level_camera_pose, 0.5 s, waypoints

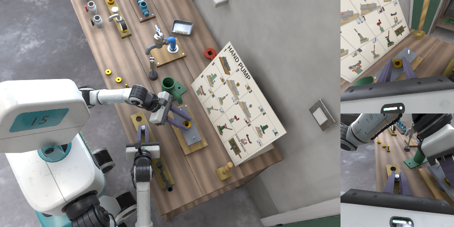R -101 1326 458, -6 53 85, 100 0 7, 16. L 82 1300 470, 74 64 -22, -28 0 -96, 35. Base. Camera 1375, 1 93 37, 100 -1 0
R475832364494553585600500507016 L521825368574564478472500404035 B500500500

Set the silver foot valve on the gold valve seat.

R475832364494553585600500507008 L520824368574564478472500404064
